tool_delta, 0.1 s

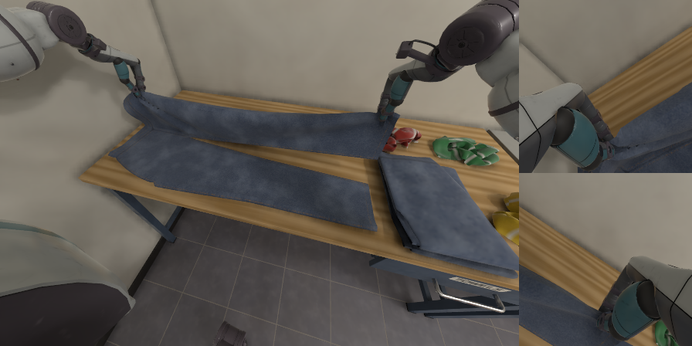R 373 283 475, 0 100 1, 26 -1 97, 0, tips 21 46 153, 25 65 155, 6 60 154. L -480 318 699, -1 100 0, -25 0 -97, 0, tips 21 -44 153, 28 -61 154, 7 -59 154. Base. Head 25 50. Camera 1318, 0 77 64, 100 0 0

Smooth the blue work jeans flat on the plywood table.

R499501499500500500500t504530488i504479491m501490494 L499500500500500500500t504471489i501519491m500508495 B500500500
